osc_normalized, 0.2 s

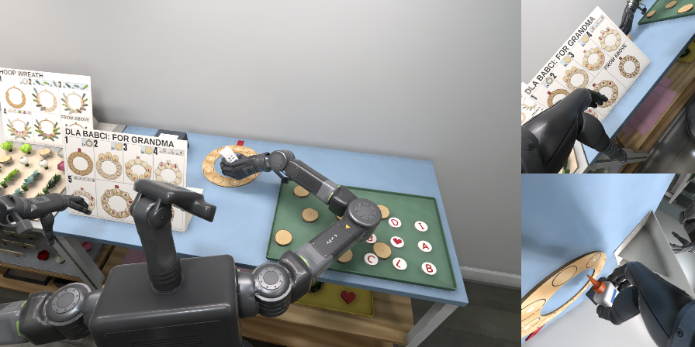R 623 -153 71, 87 42 -25, -49 80 -35, 38, tips 15 19 124, 20 72 125, 4 72 126, -13 71 121, -28 68 109. L 340 309 146, 3 -3 -100, -79 61 -4, 96, tips 15 12 123, 21 -106 124, 4 -106 125, -13 -107 122, -28 -104 102. Base. Camera -246 -168 880, 70 -7 -71, -11 -99 -1

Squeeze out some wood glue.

[0.034, -0.090, -0.044, 0.000, 0.000, 0.000, 0.53, 0.000, 0.000, 0.000, 0.000, 0.000, 0.000, 0.000, 0.000, 0.000, 0.000, 0.000, 0.000, 0.000, 0.000, 0.000, 0.001, -0.003, 0.001, 0.000, 0.000, 0.000, -1.00, 0.000, 0.000, 0.000, 0.000, 0.000, 0.000, 0.000, 0.000, 0.000, 0.000, 0.000, 0.000, 0.000, 0.000, 0.000, 0.000, 0.000, 0.000]
